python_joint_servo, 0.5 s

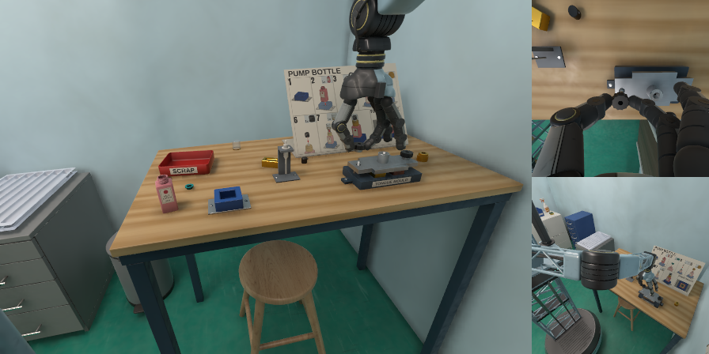R joints -17 82 59 90 100 -59 -80, 486 581 110, 0 0 -100, 100 3 0, 25, tips 0 -25 176, 30 96 175, 0 23 178, -30 95 176. Torso joints 770. Base. Camera 183 -10 338, 9 89 -45, 99 -12 -4
arm.servo_j([-0.298, 1.430, 1.022, 1.563, 1.740, -1.028, -1.393])
arm.gripper.move(0.025)
arm.move_thumb(0.000, -0.025, 0.176)
arm.move_index(0.030, 0.096, 0.175)
arm.move_middle(0.000, 0.023, 0.178)
arm.move_ring(-0.030, 0.095, 0.176)
torso.move(0.770)
base.move(0.000, 0.000, 0.000)

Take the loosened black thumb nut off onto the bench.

arm.servo_j([-0.463, 1.275, 0.805, 1.562, 1.985, -0.853, -0.693])
arm.gripper.move(0.010)
arm.move_thumb(0.000, -0.015, 0.173)
arm.move_index(0.030, 0.095, 0.176)
arm.move_middle(0.000, 0.008, 0.173)
arm.move_ring(-0.030, 0.094, 0.176)
